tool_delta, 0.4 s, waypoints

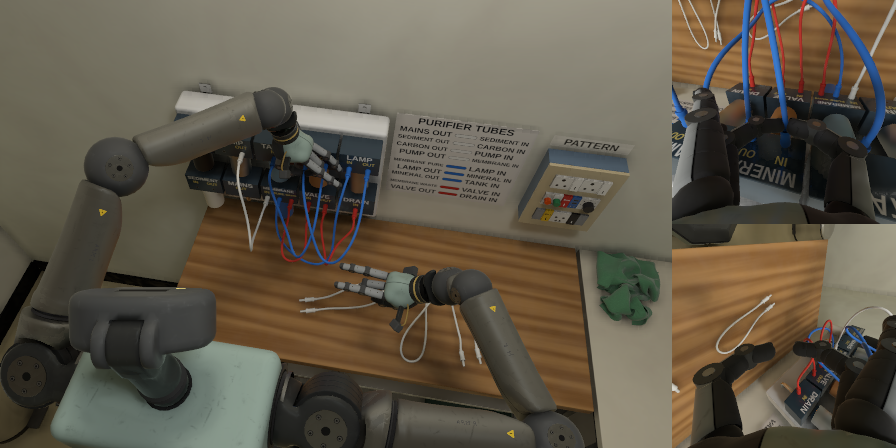R 91 1079 530, -67 70 25, -70 -70 12, 18, tips 0 -19 129, 23 102 129, 0 17 130, -23 103 129. L -58 947 784, 24 97 4, -95 23 21, 0, tips 0 12 129, 23 -84 143, 0 -6 130, -23 -78 145. Base. Camera 1329, 1 83 56, 100 -2 0

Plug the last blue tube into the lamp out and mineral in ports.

R498499501500500500501t500501500i500500500m500500500r500500500 L492500503500500500499t500479484i500496498m500530473r500500500 B500500500
